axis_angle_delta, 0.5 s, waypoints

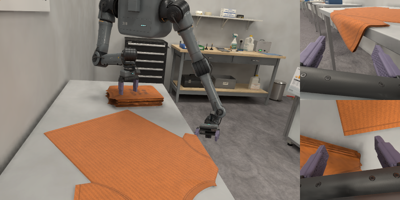R 236 87 933, 0 0 -100, 98 -22 0, 94. L 164 552 776, 98 17 0, 17 -97 -17, 94. Base. Camera 1227 828 1344, -81 -48 -35, -54 84 8

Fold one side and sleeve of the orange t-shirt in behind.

right position: 0.0 0.0 -5.5; rotation: 0.96 -0.24 -0.14 0.1
left position: 0.0 0.1 -5.6; rotation: -0.35 0.82 0.46 0.1
base: 0.0 0.0 0.0
